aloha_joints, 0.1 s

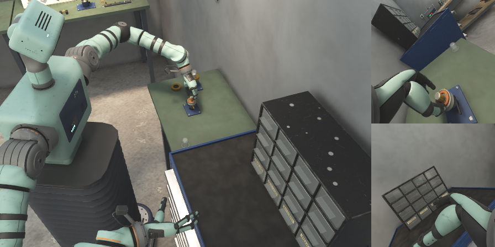R joints 0 65 5 118 -99 24 -123, 476 -297 304, 36 91 -20, 93 -37 3, 81, tips 13 -10 103, 18 89 104, 3 90 105. L joints 20 82 -35 91 129 -50 -43, 436 417 87, 3 -3 -100, -66 75 -4, 24, tips 13 -14 104, 13 -64 105, 5 -37 62. Torso joints 303. Base. Camera 564 -721 1069, -10 69 -71, 99 10 -4
[0.357, 1.436, -0.611, 1.596, 2.254, -0.874, -0.747, 0.29, 0.013, -0.014, 0.104, 0.013, -0.064, 0.105, 0.005, -0.037, 0.062, 0.002, 1.138, 0.085, 2.063, -1.729, 0.428, -2.147, 1.00, 0.013, -0.010, 0.103, 0.018, 0.089, 0.104, 0.003, 0.090, 0.105, 0.303, 0.000, 0.000, 0.000]

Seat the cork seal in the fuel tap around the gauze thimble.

[0.358, 1.434, -0.610, 1.591, 2.255, -0.876, -0.749, 0.26, 0.013, -0.017, 0.104, 0.013, -0.061, 0.105, 0.005, -0.037, 0.062, 0.003, 1.138, 0.085, 2.062, -1.729, 0.428, -2.147, 1.00, 0.013, -0.010, 0.103, 0.018, 0.089, 0.104, 0.003, 0.090, 0.105, 0.303, 0.000, 0.000, 0.000]
